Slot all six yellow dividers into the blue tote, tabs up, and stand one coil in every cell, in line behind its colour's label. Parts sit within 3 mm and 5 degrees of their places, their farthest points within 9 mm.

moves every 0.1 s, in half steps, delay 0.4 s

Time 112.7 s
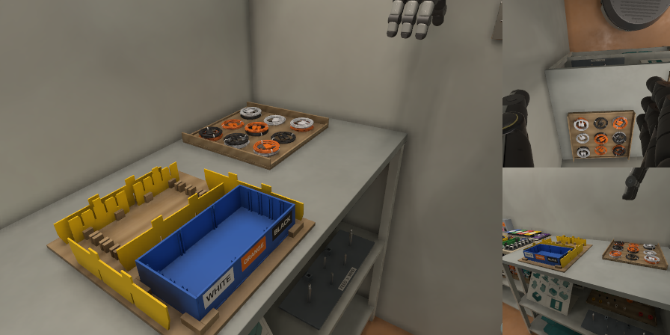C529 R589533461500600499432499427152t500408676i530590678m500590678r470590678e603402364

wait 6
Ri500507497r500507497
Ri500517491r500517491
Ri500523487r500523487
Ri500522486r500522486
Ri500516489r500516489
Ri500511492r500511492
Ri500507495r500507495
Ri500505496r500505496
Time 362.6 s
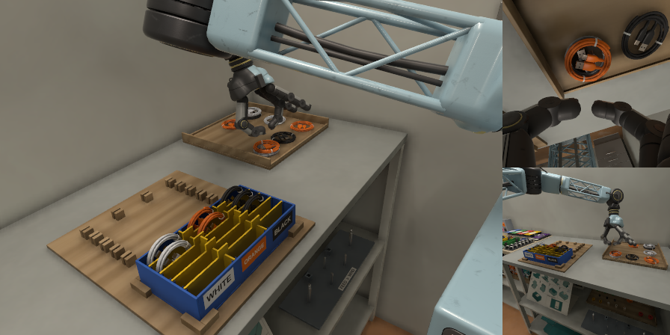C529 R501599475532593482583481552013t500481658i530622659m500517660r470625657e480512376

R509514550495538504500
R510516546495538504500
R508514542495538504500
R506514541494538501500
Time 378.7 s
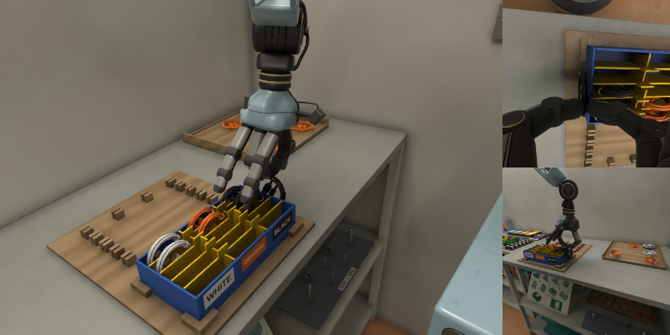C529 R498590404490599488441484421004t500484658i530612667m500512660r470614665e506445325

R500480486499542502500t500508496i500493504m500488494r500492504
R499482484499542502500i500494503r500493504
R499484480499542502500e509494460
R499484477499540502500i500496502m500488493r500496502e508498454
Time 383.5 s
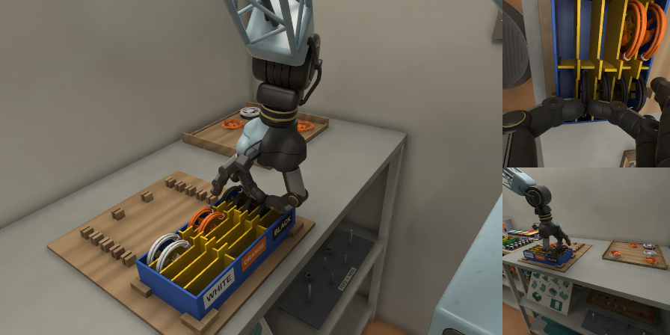C529 R496599388486598510421483559004t500485658i530595676m500512660r470595676e495463287

Rt500498500
R502494501
R502486501
R501474506500504500500t500501500i500507497m500501500r500507497
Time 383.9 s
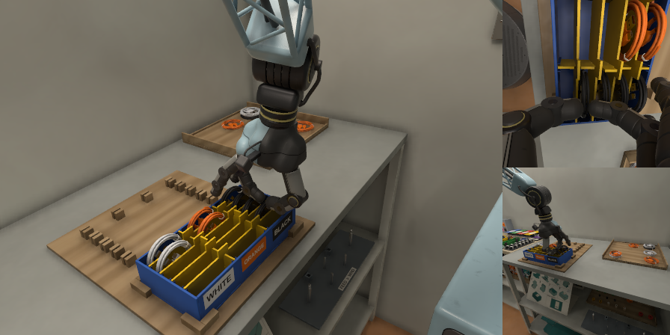C529 R496599388486598510421483559006t500484658i530595676m500513660r470595676e495463287

R500466510500510500500t500499500i500517491m500502500r500516491
R500468524501522498500i500518489m500503500r500517490e500506490
R501476540501532496500i500515490r500516490e480526494
R502484557502538494500i500513491r500514490
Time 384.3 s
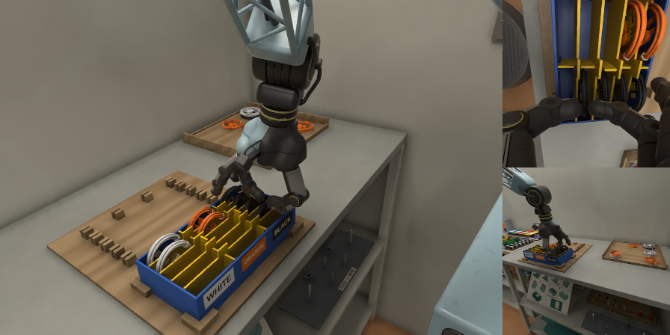C529 R496597388486598510421483559009t500482658i530595676m500514660r470595676e496462287

R501488572502540494500t500499500i500511491r500512491
R506494589502540494500i500508493e450548551
R504498603502538494500i500505496r500504496e445554569
R504502613502538494500e445556583
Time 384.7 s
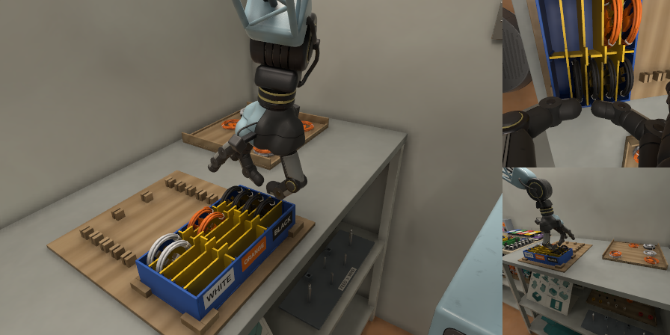C529 R496592394490599513432484571012t500482658i530614665m500517660r470614665e494465287

R505502615503536495500r500501499e451554588
R507506617502532497500e457556594
R505506618502530497500e463556599
R505508618502530497500e469554600
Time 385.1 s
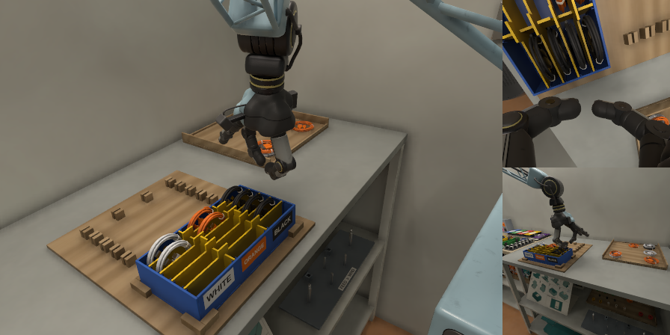C529 R497590412498599515453486587013t500481658i530625657m500517660r470623658e483475300

R505508618504528498500e476554601
R505512615504528498500e482554600
R505512615502528497500e488556601
R504514617502528497500e494556603
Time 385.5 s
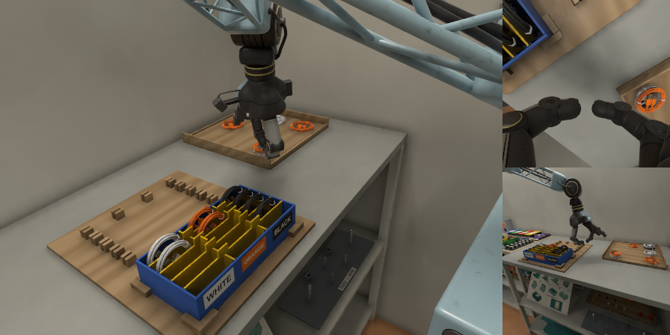C529 R498592436506599516475486596013t500481658i530625657m500517660r470625657e475486320

R505514618504526498500e502554606
R507516617504526498500e507554605
R507516617504528498500e515554605
R505518615504530498500e521558607
